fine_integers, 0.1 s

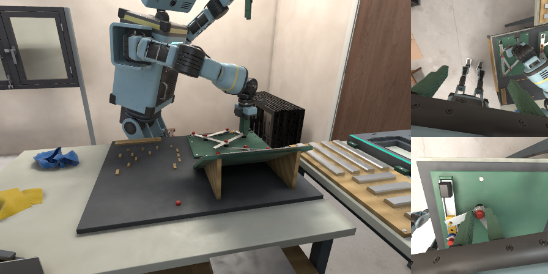R 511 -203 59, 0 0 -100, 62 -78 0, 22. L 484 16 554, 0 0 -100, 0 -100 0, 110. Base. Camera 571 -1240 445, -21 90 -38, 97 23 0
51142,-20336,5918,29630,10326,-20,2228,48355,1614,55449,31398,27,-25,11000,0,0,0

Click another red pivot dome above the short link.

51213,-20326,6108,29612,10401,-26,2784,48306,1610,55583,31397,27,7,11000,2,16,-2
